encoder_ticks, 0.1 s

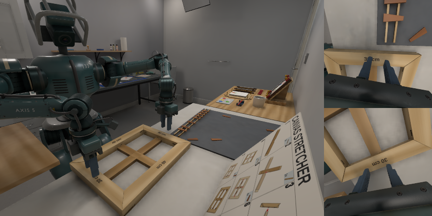R joints 90 26 -94 85 91 -86 -31, 510 -102 74, 0 1 -100, 100 -1 0, 44. L joints 108 51 -119 99 99 -74 132, 476 272 74, 1 1 -100, 100 -3 1, 31. Torso joints 308. Base. Camera 939 -211 422, -67 66 -35, 70 71 0
3076,2346,974,3013,3083,1075,1700,44,3281,2624,696,3171,3176,1204,3550,31,308,0,0,2048

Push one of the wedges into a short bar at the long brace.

3093,2292,971,3039,3094,1072,1955,28,3270,2545,708,3102,3206,1204,3405,31,307,0,0,2048
